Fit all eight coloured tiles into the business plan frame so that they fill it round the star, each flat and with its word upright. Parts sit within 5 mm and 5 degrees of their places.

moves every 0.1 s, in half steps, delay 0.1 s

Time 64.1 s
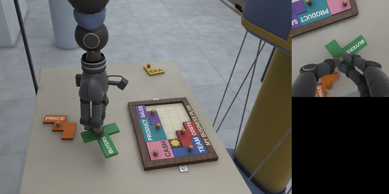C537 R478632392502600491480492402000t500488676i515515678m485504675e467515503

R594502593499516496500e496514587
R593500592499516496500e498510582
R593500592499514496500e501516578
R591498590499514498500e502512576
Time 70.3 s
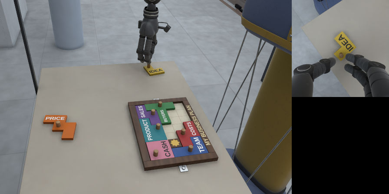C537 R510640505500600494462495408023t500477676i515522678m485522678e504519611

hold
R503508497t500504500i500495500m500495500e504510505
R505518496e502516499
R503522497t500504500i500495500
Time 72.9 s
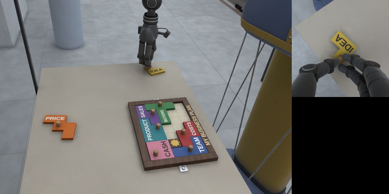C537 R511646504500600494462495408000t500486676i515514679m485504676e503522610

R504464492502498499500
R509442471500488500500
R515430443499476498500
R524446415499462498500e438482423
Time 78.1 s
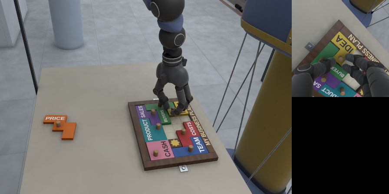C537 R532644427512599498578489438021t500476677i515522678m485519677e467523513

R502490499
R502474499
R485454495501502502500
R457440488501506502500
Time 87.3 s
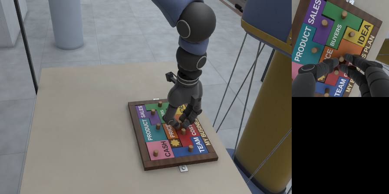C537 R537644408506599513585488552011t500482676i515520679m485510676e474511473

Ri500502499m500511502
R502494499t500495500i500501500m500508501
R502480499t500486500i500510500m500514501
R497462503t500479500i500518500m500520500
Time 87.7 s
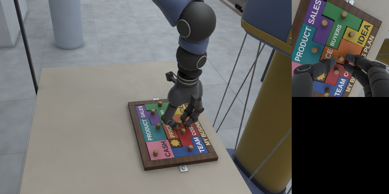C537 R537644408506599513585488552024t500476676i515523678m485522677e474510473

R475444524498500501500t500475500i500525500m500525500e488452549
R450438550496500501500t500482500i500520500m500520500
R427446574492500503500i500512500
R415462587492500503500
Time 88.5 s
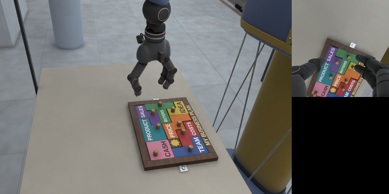C537 R507624436502600504585497552079t500449676i515550678m485550678e469492523

R425450574495500504500e519476638
R440456558497500503500e519482606
R461468538499500503500e515488571
R478480521e509490543
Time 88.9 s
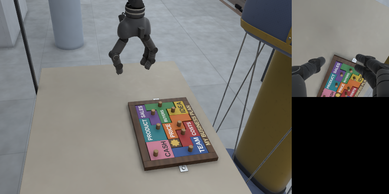C537 R494615449500600500585500553079t500448676i515550678m485550678e473488546

R494490507
R500494500
hold
R504498499498500501500
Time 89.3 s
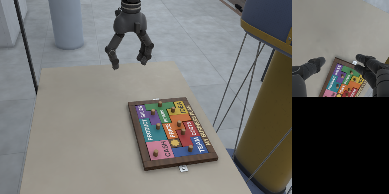C537 R492615451500600500585500552079t500448676i515550678m485550678e473487548

hold
hold
R502498499
hold
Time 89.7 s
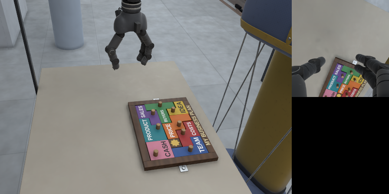C537 R493615451500600499585501553079t500448676i515550678m485550678e474487548

hold
hold
hold
hold
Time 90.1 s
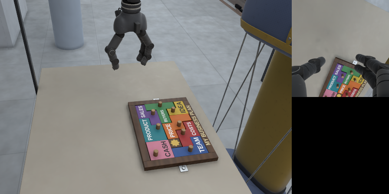C537 R493615451500600500585501553079t500448676i515550678m485550678e474487548

hold
hold
hold
hold
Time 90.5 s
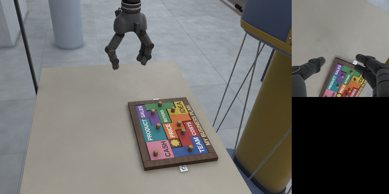C537 R493615451500600500585501553079t500448676i515550678m485550678e474487548

done
